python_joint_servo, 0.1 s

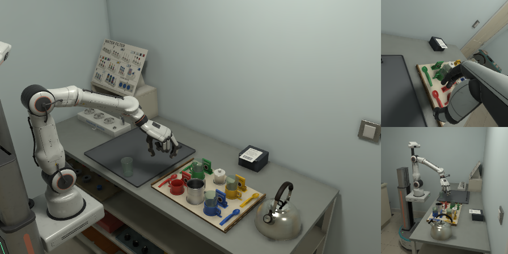R joints 8 -9 126 -55 50 60, 522 -155 145, 1 -2 -100, 58 -82 3, 72, tips 21 19 177, 34 113 178, 9 113 178, -14 57 94, -31 56 84. Torso joints 459. Base. Camera -514 -1250 1113, 66 58 -48, 66 -75 -1
arm.servo_j([0.143, -0.156, 2.198, -0.962, 0.867, 1.048])
arm.gripper.move(0.072)
arm.move_thumb(0.021, 0.019, 0.177)
arm.move_index(0.034, 0.113, 0.178)
arm.move_middle(0.009, 0.113, 0.178)
arm.move_ring(-0.014, 0.057, 0.094)
arm.move_little(-0.031, 0.056, 0.084)
torso.move(0.459)
base.move(0.000, 0.000, 0.000)

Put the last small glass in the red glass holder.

arm.servo_j([-0.002, -0.234, 2.267, -1.017, 1.055, 1.165])
arm.move_little(-0.030, 0.056, 0.084)
